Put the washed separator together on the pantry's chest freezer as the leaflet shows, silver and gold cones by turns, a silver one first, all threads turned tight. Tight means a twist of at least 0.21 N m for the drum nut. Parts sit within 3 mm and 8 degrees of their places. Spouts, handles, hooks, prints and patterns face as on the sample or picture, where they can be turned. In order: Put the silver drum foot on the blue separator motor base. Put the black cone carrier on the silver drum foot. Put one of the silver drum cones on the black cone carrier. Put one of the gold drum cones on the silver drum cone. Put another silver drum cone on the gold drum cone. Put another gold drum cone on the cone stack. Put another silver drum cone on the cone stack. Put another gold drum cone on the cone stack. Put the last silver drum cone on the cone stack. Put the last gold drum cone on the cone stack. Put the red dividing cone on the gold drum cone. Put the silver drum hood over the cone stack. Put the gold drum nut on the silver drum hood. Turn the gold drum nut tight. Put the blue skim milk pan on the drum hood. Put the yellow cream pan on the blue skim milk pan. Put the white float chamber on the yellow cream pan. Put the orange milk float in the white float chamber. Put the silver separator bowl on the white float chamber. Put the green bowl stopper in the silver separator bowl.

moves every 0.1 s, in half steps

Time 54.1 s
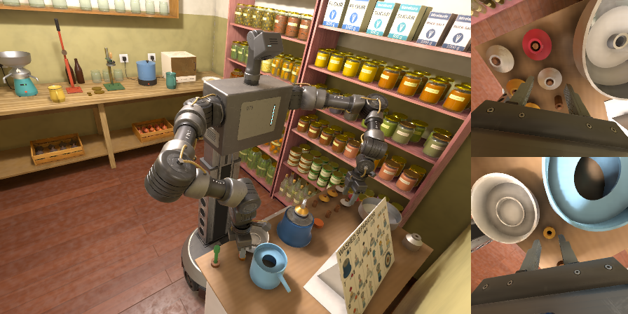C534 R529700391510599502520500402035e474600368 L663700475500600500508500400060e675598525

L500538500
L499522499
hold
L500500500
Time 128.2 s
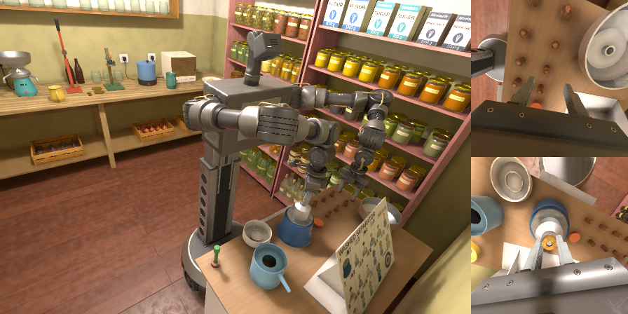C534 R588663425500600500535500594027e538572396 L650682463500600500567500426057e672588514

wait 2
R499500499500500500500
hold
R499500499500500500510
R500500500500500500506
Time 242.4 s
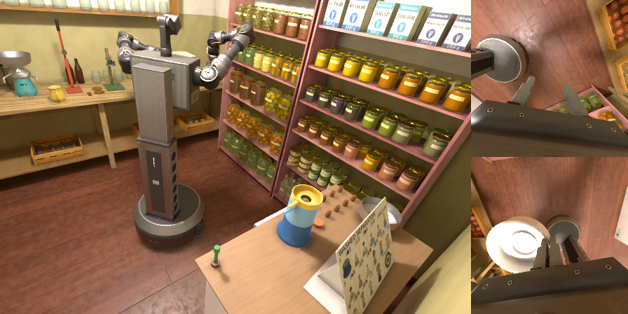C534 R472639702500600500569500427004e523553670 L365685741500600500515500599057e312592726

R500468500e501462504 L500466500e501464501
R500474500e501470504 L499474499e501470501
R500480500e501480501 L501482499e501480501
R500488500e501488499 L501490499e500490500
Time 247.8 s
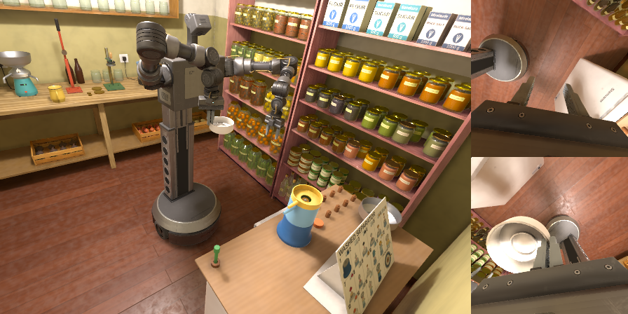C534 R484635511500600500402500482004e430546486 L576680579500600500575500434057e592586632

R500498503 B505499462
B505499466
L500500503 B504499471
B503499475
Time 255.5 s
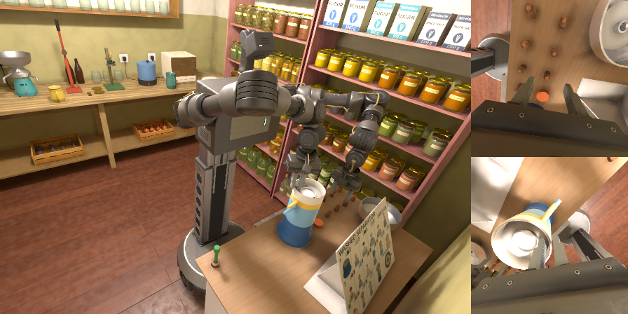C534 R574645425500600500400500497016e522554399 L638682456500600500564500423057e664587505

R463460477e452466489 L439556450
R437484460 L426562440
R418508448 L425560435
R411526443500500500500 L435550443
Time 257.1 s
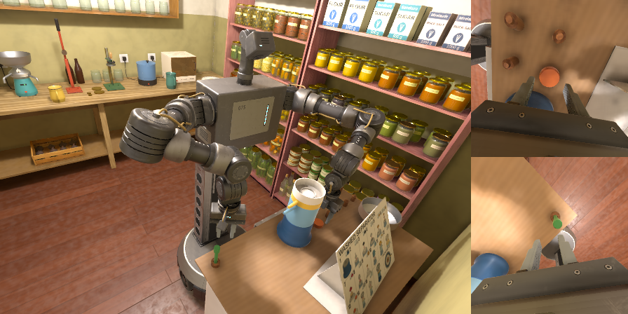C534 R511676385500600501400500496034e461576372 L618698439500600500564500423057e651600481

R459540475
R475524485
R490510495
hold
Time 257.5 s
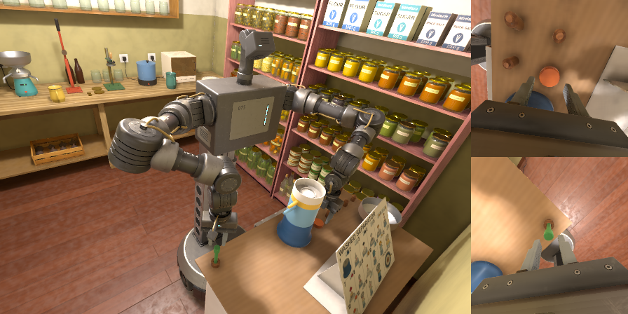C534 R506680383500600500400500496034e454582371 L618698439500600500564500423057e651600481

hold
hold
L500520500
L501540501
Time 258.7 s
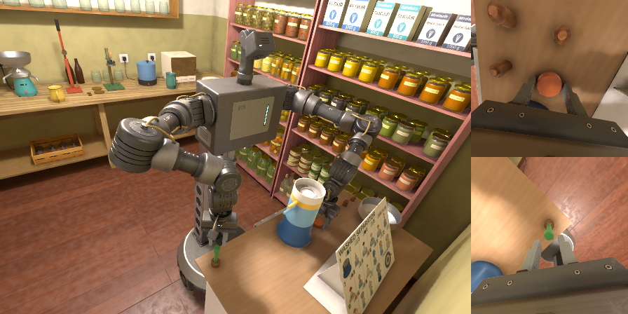C534 R507680383500600500400500497034e455582371 L618707439500600500564500423051e650606480

hold
L500498500500500500497
hold
L500500500500500500497
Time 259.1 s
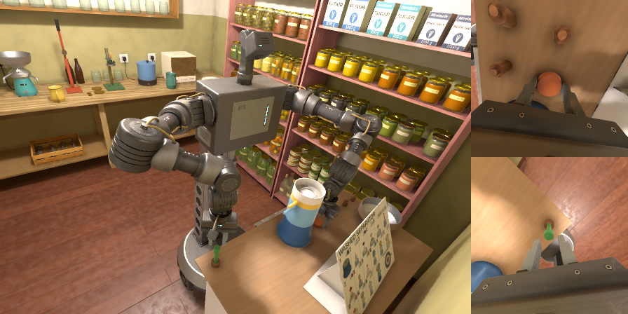C534 R507680383500600500400500497034e455582371 L618707439500600500564500423047e650606480

hold
L500498500
L499486501
L500466500
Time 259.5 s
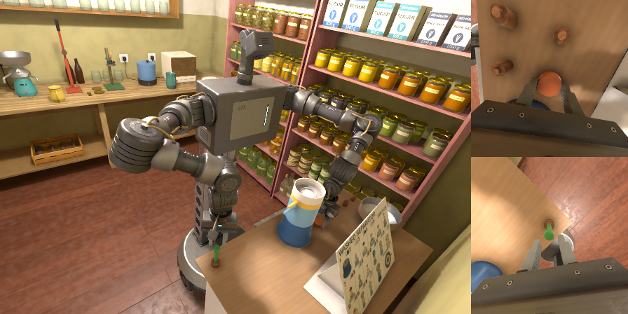C534 R507680382500600500400500497034e455582371 L618705439500600500564500423047e651606480

L500432500
L500402500e507430510
L500386503501500499500e500414508
L500382500503500497500e493398507
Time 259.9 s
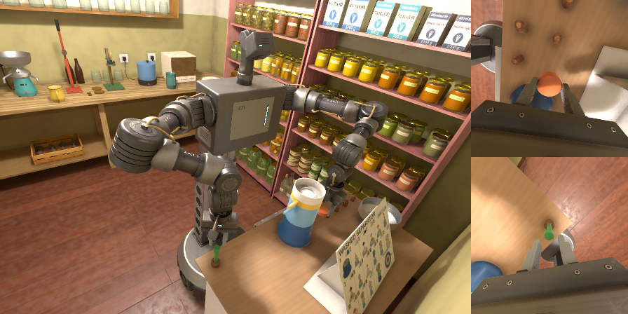C534 R507680383500600500400500497034e455582371 L618685439501600500564500423047e652593482

L497380500503500497500e485392508
L496382498503500497500e478394509
L490384498503500497500e470390511
L482384495e464398511
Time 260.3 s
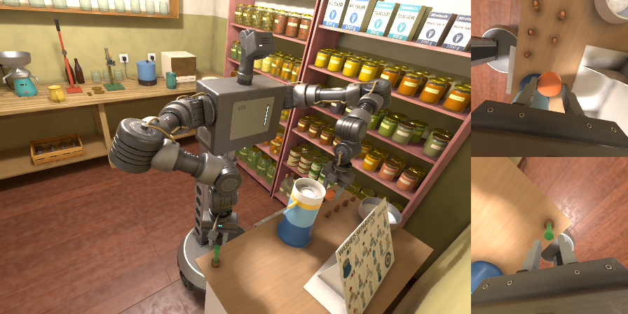C534 R507680382500600500400500497034e455582371 L617661439503600502564499423047e648571484

L468386491e460408509
L455394487e450412505
L436410474e440424490
L421432464499500501500e436448474
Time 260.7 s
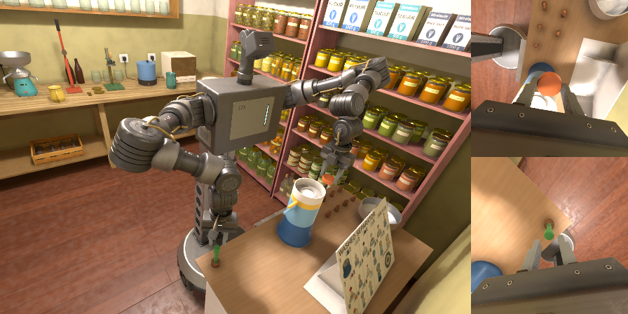C534 R507680383500600500400500497034e455582371 L606640435503600501564499423047e637552485

L410470455498500504500e440480455
L412500450498500504500
L430516458
L453516469499500501500
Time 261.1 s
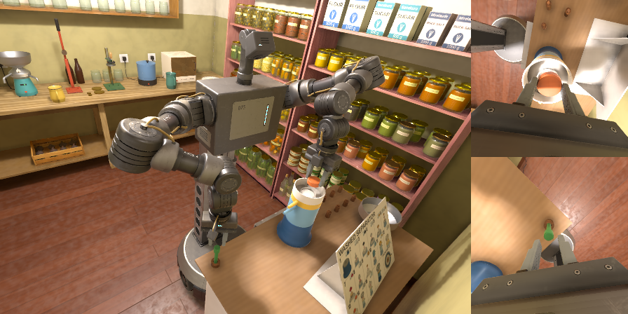C534 R506680382500600500400500497034e455582371 L590640426501600501564500423047e626551474

L478508485
L494502497499500501500
L501500501
L501500501
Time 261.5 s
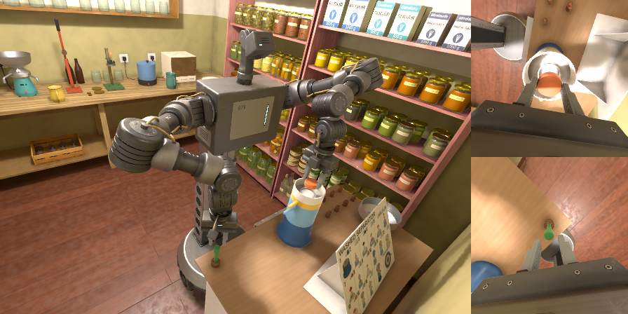C534 R507680383500600500400500497034e455582371 L588641425500600500564500423047e624552472

hold
L500504500
L499508501
L500516503
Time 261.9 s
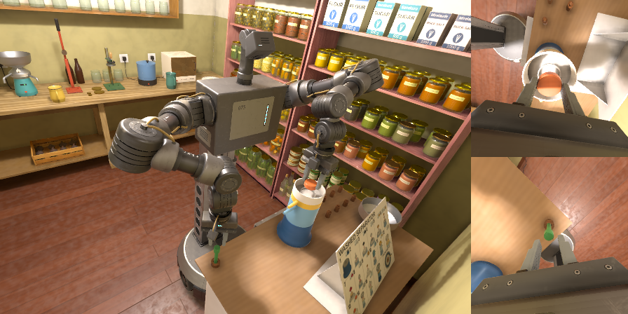C534 R507680382500600500400500497034e455582371 L588642425500600500564500423047e624552472

L501526501
L501532501
L500534500
L500530500
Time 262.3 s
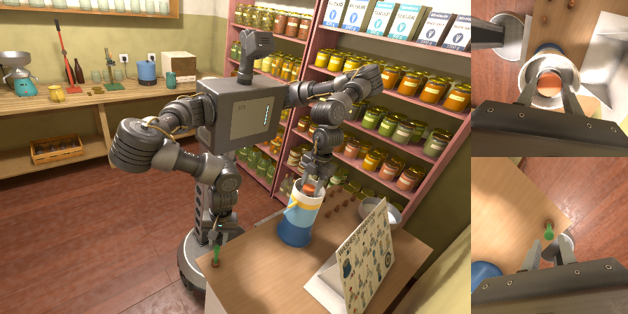C534 R507680382500600500400500497034e455582371 L588648425500600500564500423047e625556470

L500524500
L499516501
hold
hold
L500502500500500500509
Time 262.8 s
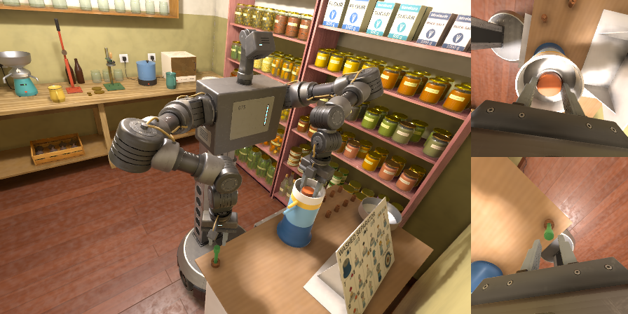C534 R507680383500600500400500497034e455582371 L588651425500600500564500423047e625559469

hold
hold
hold
L501494501
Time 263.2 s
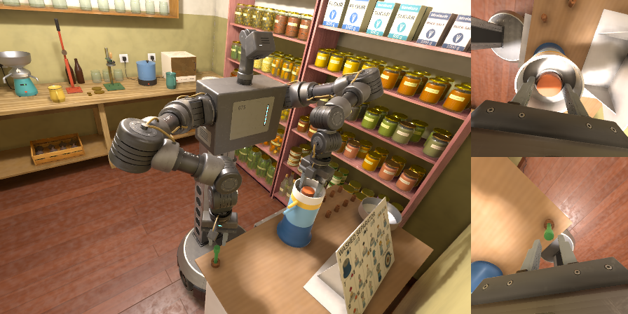C534 R507680382500600500400500497034e455582371 L588651425500600500564500423056e625559469

L501470501e495476513
L504446502500500500460e495460524
L524440511
L550454525
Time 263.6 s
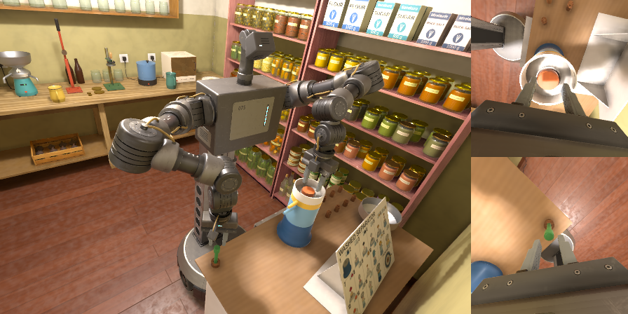C534 R506680382500600500400500497034e455582371 L590643426500600500564500423042e625553473

L577486538
L597514547
L605532550e572518562
L604540549e569522561
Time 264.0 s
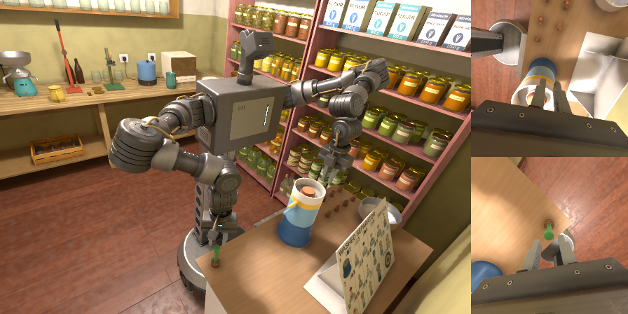C534 R507680383500600500400500497034e454582371 L608643435500600500564500423016e638554485

L598544549e564528558
L597546547e561536558
L597550547500500500500e554536559
L598554546e550536558
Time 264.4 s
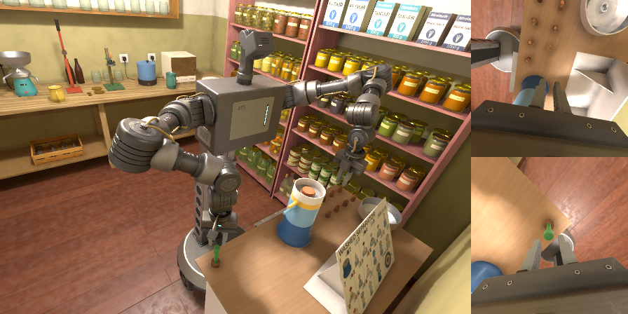C534 R506680382500600500400500497034e454582371 L628653444500600500564500423016e651561497

L595554546e544536555
L595554546
L593556546e540552553
L591558544e539560551
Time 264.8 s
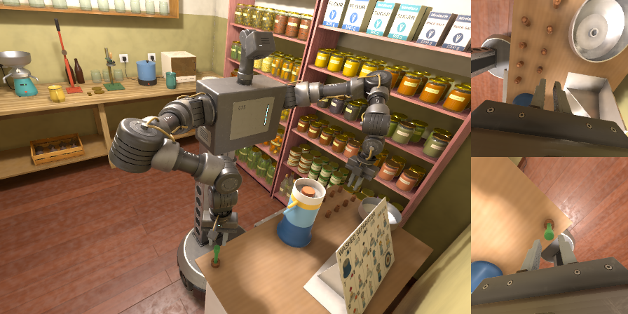C534 R507680383500600500400500497034e455582371 L648664454499600500564500423016e660569509

L591562544
L593562543e529558547
L587560542e524558541
L579558539
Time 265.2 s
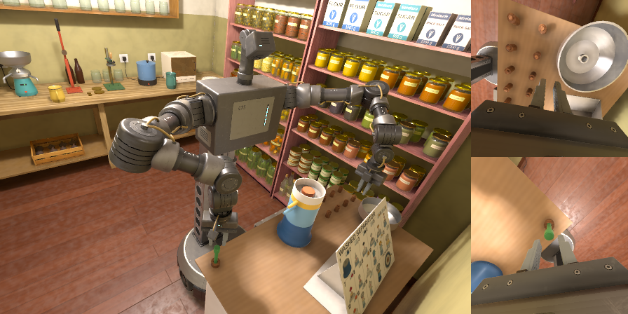C534 R507680383500600500400500497034e454582371 L667677463499600500564501423016e666582518

L559546530
L543534520
L522516510
hold
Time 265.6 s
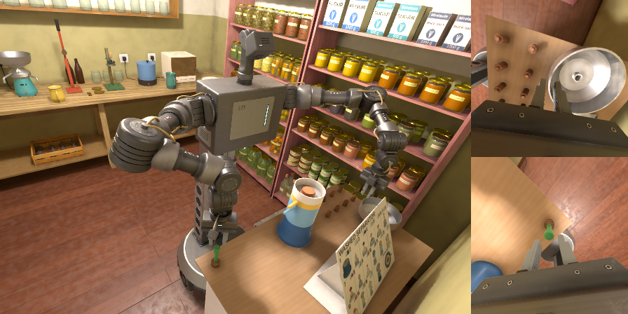C534 R507680383500600500400500497034e455582371 L677685468500600500564500423016e668587521

hold
hold
hold
L499516499
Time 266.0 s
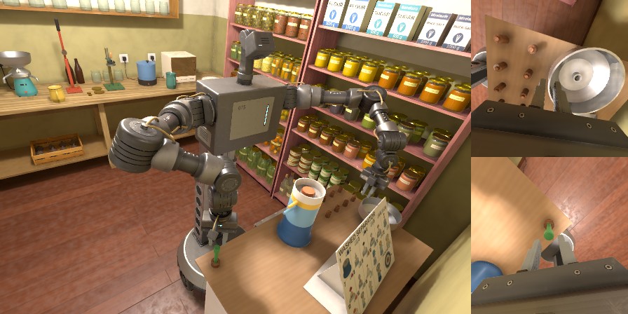C534 R507680383500600500400500497034e455582371 L677685468500600500564500423016e668587521

L499532499
L499546499
L499546499
L500540500
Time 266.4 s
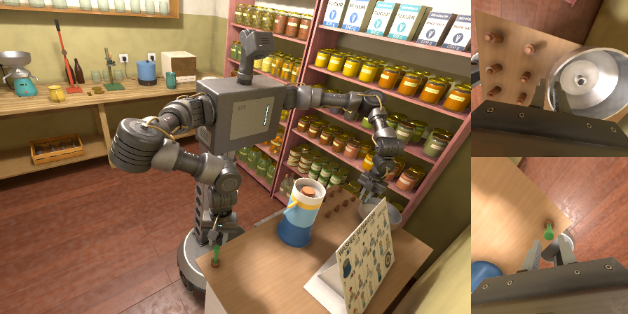C534 R507680383500600500400500497034e455582371 L677693467500600500564500423016e668592519

L500528500
L500514500
hold
hold
L500500500500500500484
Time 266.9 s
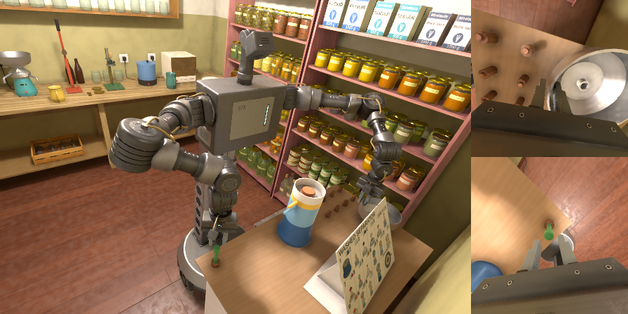C534 R507680383500600500400500497034e455582371 L677697467500600500564500423016e668595518

hold
hold
hold
L499496501
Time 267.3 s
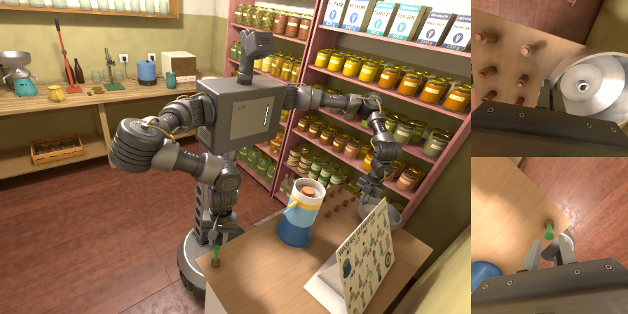C534 R507680383500600500400500497034e455582371 L677697467500600500564500423003e668595518

L499484501
L500464500
L499432499
L497404500
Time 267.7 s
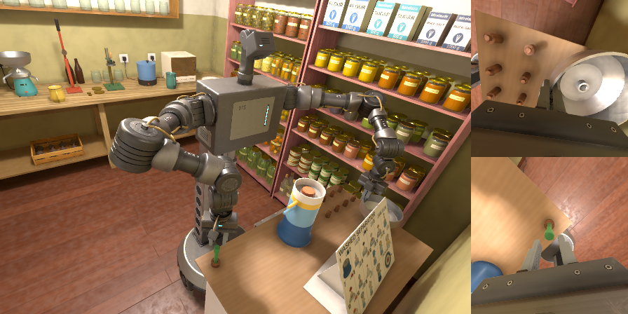C534 R507680382500600500400500497034e455582371 L677690467500600501564501423003e668591520

L491388502
L481386503
L463394507
L444400510e489440526
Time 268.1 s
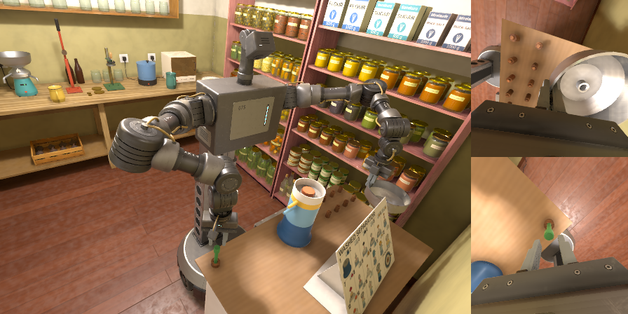C534 R507680383500600500400500497034e455582371 L673668468500600500564500423003e667579525

L430408512e482428519
L422414512501502499500e478426515
L415420510500510500500e471424507
L412424507500520500500e470430506
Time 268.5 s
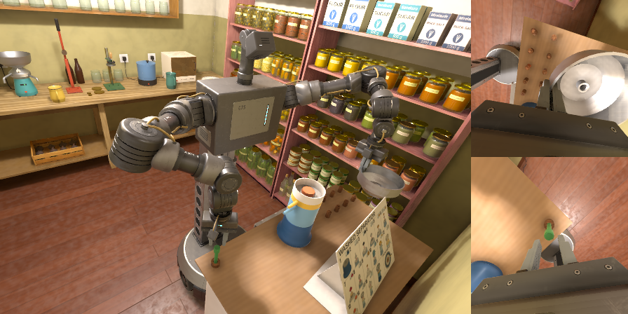C534 R507680383500600500400500497034e455582371 L657650470501600501562500422003e663564529

L409428501500528500500e470440497
L408432494500534500500e471446486
L407438481501538501500e466444471
L407446469500540503500e454434461
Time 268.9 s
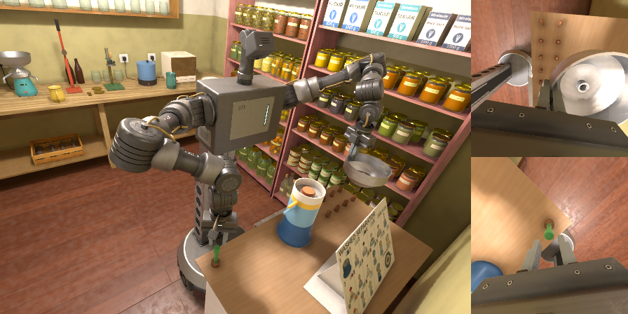C534 R507680383500600500400500497034e455582371 L639636469501600501542501409003e656552526

L404456457499540501500e447438448
L400464450500538500500e449450438
L398474450500534500500e451464431
L396480454499528501500e449472432
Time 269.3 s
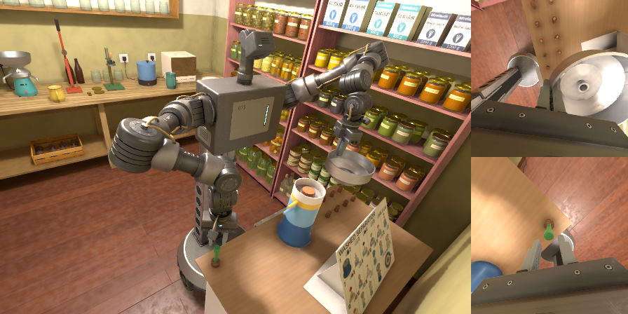C534 R507680382500600500400500497034e455582371 L619628460501600502517501401003e646542513

L393486457497518503500e452482430
L393492459499508501500e454490426
L397496458e450492427
L404500460499502501500e447494432
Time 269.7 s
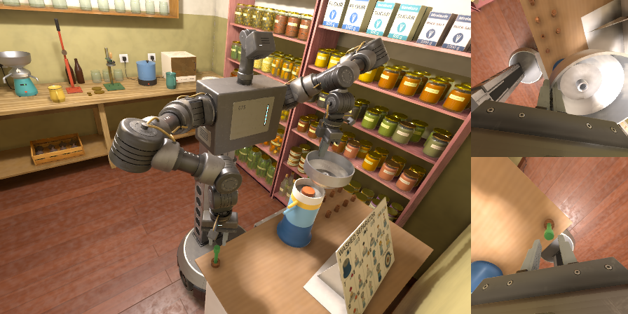C534 R507680383500600500400500497034e455582371 L598627451501600501509501400002e635538498

L425502465e456496448
L450502475
L476502489
L493500498
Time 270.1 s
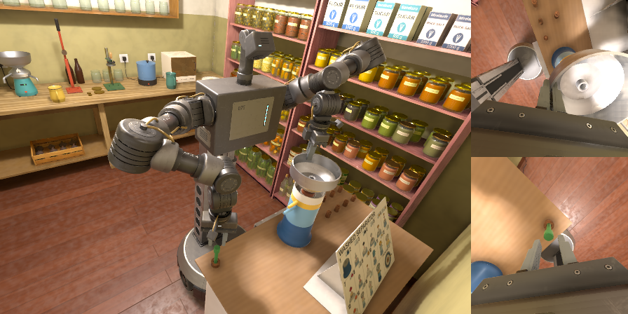C534 R506680382500600500400500497034e455582371 L586627446500600501508501400002e627538489

hold
L501498499497500500500
hold
hold
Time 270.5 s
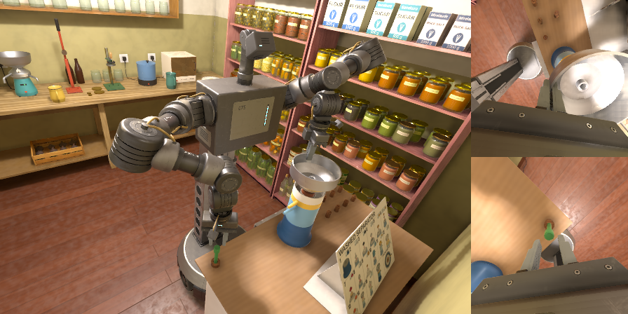C534 R507680383500600500400500497034e455582371 L586627446500600501508500400002e628538489

L503504500
L506510500
L506520500
L503526500
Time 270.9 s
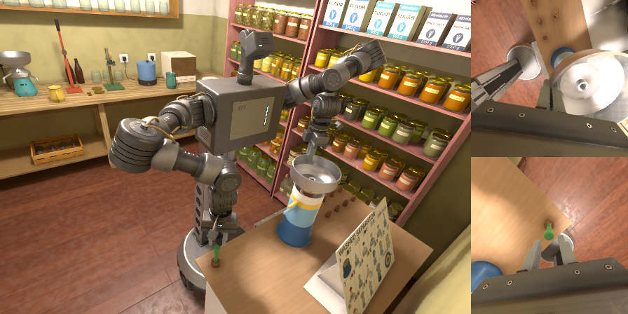C534 R507680383500600500400500497034e455582371 L587630446500600500508500400002e628539488

L500528500
L500522500497500500500
L499512501
hold
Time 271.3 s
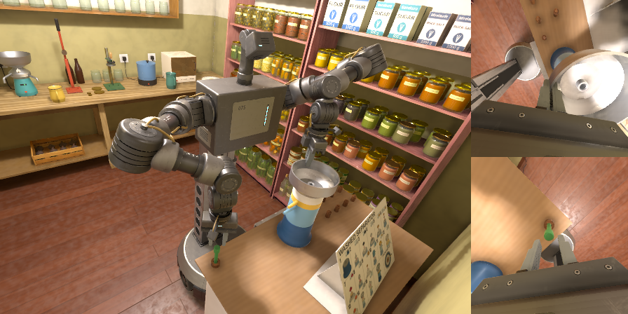C534 R507680382500600500400500497034e455582371 L587634446500600500508500400002e630542486

hold
hold
hold
L500502500500500500514
hold
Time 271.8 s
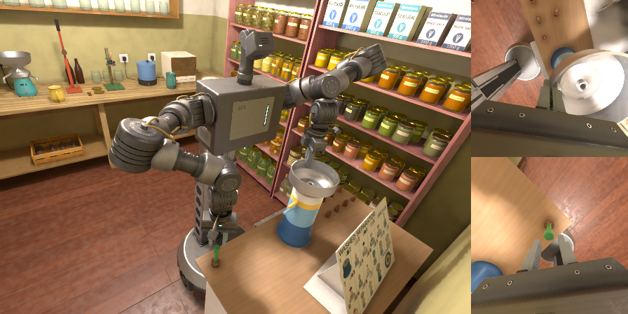C534 R507680383500600500400500497034e455582371 L587634446500600500508500400002e630542486

hold
hold
hold
hold
R500512500 L500492500
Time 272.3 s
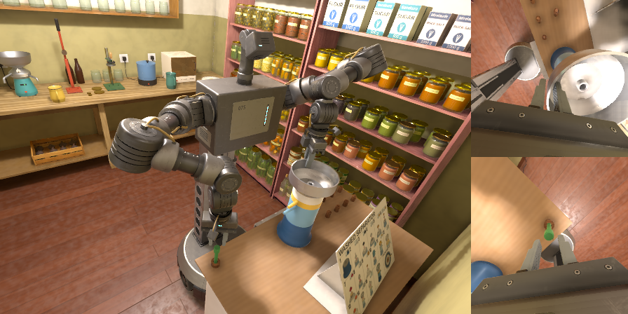C534 R507680382500600500400500497034e455582371 L587635446500600500508500400016e630542486

R501534499 L500482500
R501548499 L500468500
R500548500 L500454500
R500534500499500499493 L514446509500500500540e497468538
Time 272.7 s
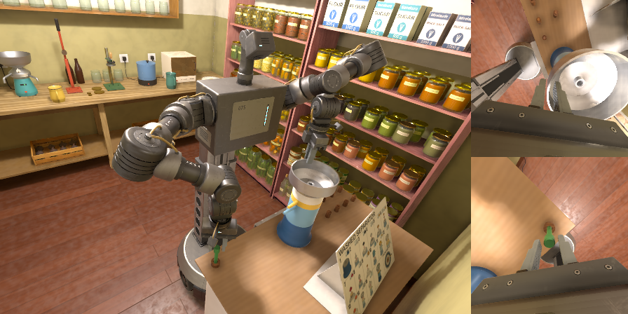C534 R507689382500600500400500497034e456588370 L587629446500600499508499400016e629539489

R500516500 L534446526500500500540e511468557
Re497512500 L557458545500500500540
R501498504500500500493 L575480559500500500540
L586500565501500501540
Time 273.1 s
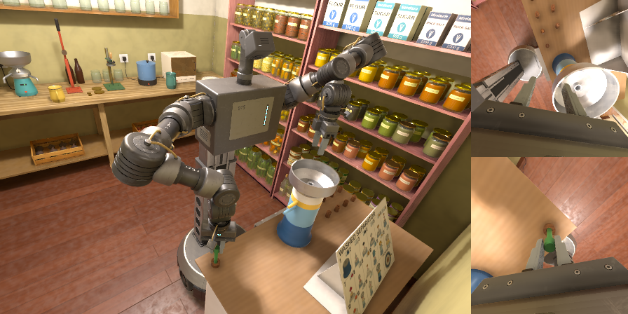C534 R507691382500600500400500497021e456591369 L597620454500600499508499400059e635535503

R501500499500500500493 L589510562501500501540
L586514562501500499536
L583518562e544522579
L578518562e540524577
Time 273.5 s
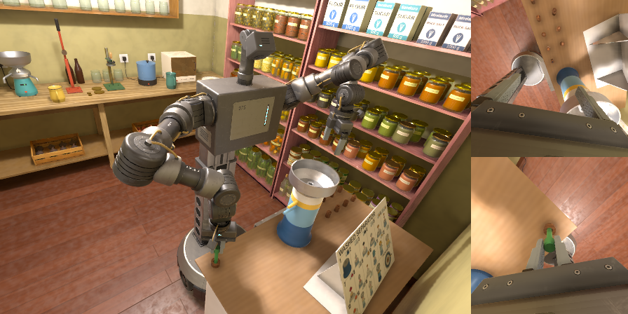C534 R507691382500600500400500497021e456591369 L615623466500600500508500400110e646540520

L575518559e536526575
L564518547e520514563
L548514535e506504548
L529508520e503502530
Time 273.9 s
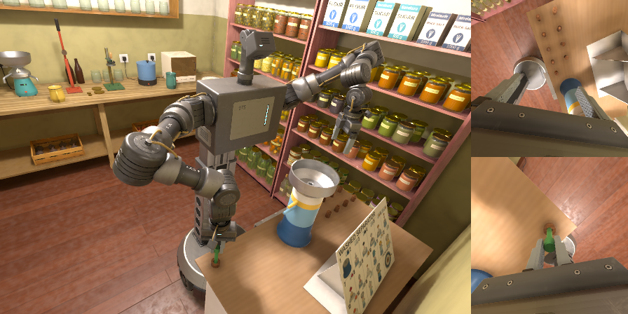C534 R507691382500600500400500497021e456591369 L628627477500600500508500400110e651544533

L510502508
R500486500
R500462500
R507434505
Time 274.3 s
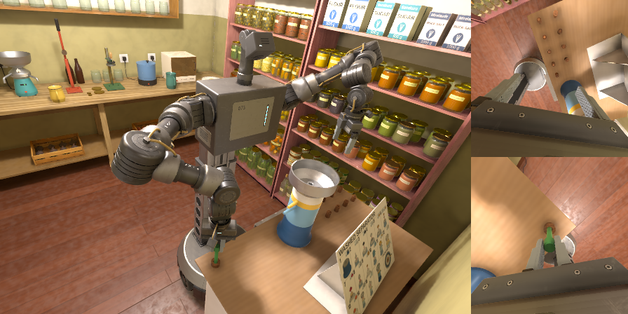C534 R507687382500600500400500497021e455589370 L630627477500600500508500400110e652544535

R522414512
R536404522e525430510
R547404525e539424513 L501500501
R552404528e545426516
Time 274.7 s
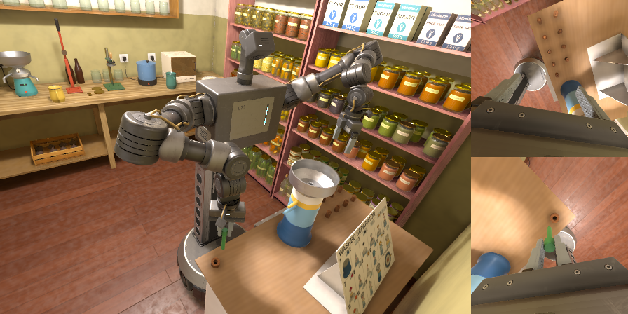C534 R513668386500600499400500497021e459575372 L630627478500600500508500400110e652544535

R555406528e544430519
R557406530e546432523
R558408531e548422532
R559410533e549416542
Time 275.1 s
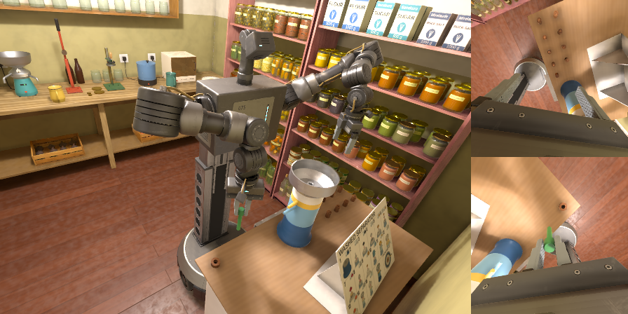C534 R525649392500600500400500497021e469560377 L630627478500600500508500400110e652544535

R563410534e550422543
R565414536e549436542
R566416534e549444542
R568418533e552448545
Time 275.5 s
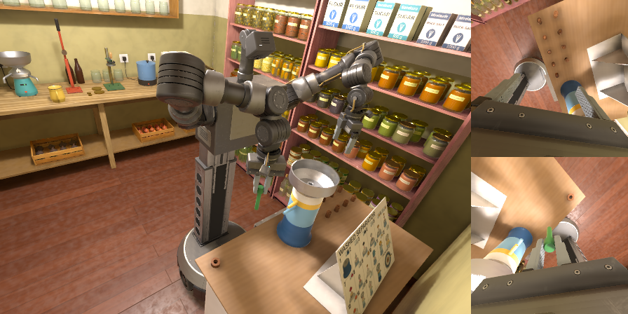C534 R538631399500600500400500497021e479545386 L630627478500600500508500400110e652544535

R568420536e551442556
R570422539e553438568
R574424540e558446569
R579428542
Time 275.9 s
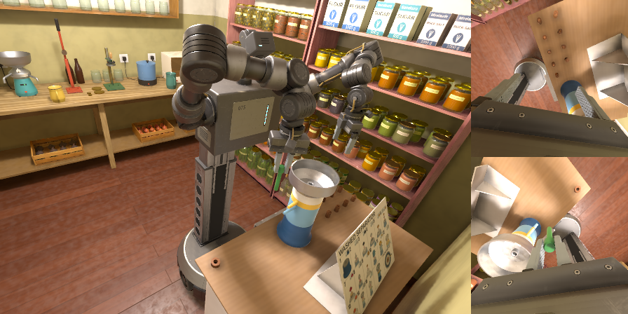C534 R553614407500600500400500497021e491534399 L630627478500600500508500400110e652544535

R581434542
R584442542
R588450547e575476583
R590468548e576482587
